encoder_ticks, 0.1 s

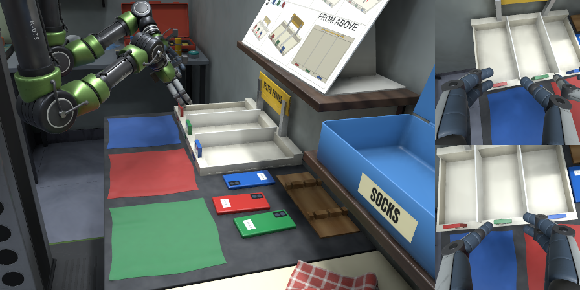R joints -43 -3 113 14 -61 119, 457 91 165, 53 1 -85, 1 -100 -1, 51, tips 0 -34 145, 12 34 147, -12 34 147. L joints 25 -10 126 55 -107 59, 464 249 211, 59 -13 -80, -23 -97 -1, 45, tips 0 31 145, 12 -32 146, -12 -32 147. Torso joints 671. Base. Camera 274 -1083 625, 22 85 -47, 97 -23 3
1564,2009,3331,2209,1350,3398,51,0,-34,145,12,34,147,-12,34,147,2332,1929,3481,2674,830,2721,45,0,31,145,12,-32,146,-12,-32,147,671,0,0,2048

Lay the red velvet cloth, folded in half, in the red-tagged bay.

1689,1984,3357,2329,1230,3338,46,0,-33,145,12,33,147,-12,33,147,2228,1817,3565,2569,901,2806,46,0,32,145,12,-31,146,-12,-32,146,671,0,0,2048
